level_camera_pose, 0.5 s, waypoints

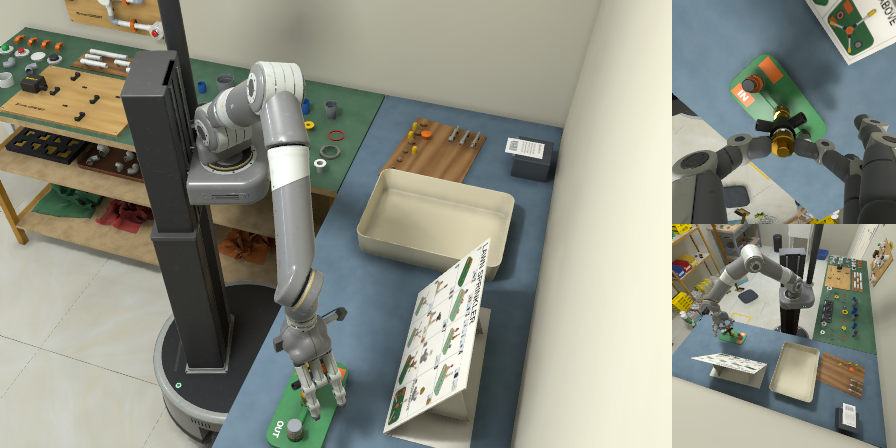R -67 1265 806, 2 100 -3, 48 -3 -88, 24, tips 0 -26 157, 30 99 174, 0 21 160, -30 98 175. Base. Camera 1413, 0 71 70, 100 0 0
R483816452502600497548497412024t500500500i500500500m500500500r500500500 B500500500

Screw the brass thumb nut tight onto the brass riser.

R483816452498600497445497417009t500508497i500497501m500487494r500497501
